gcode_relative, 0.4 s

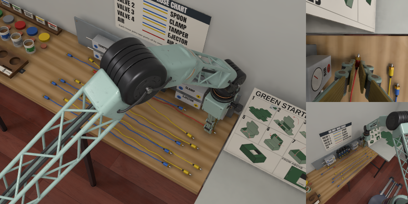R 822 -455 893, 1 0 -100, -97 23 -1, 11. Base. Camera 33 -484 2098, 54 20 -82, 42 -91 5

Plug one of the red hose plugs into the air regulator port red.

G91 G1 X-0.6 Y0.0 Z10.1 A0.1 B0.2 C23.8 S0.0
